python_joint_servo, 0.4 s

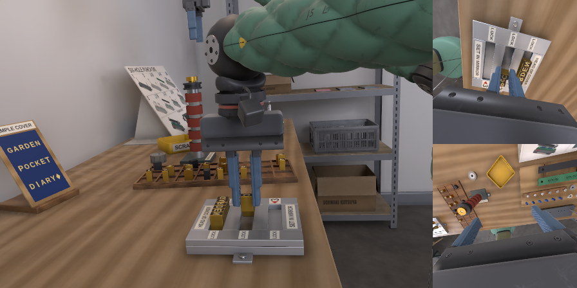R joints 129 42 -105 92 -62 100 -131, 766 -230 330, 0 0 -100, 0 -100 0, 110. L joints 117 67 -111 122 100 -88 -41, 629 354 51, 0 0 -100, 100 -6 0, 17. Torso joints 481. Camera 610 861 234, 11 -97 -20, -99 -10 -7
right.servo_j([2.244, 0.733, -1.840, 1.609, -1.078, 1.745, -2.289])
right.gripper.move(0.110)
left.servo_j([2.040, 1.177, -1.942, 2.137, 1.747, -1.528, -0.708])
left.gripper.move(0.017)
torso.move(0.481)

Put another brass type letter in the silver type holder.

left.servo_j([2.039, 1.173, -1.941, 2.138, 1.748, -1.527, -0.702])
left.gripper.move(0.000)
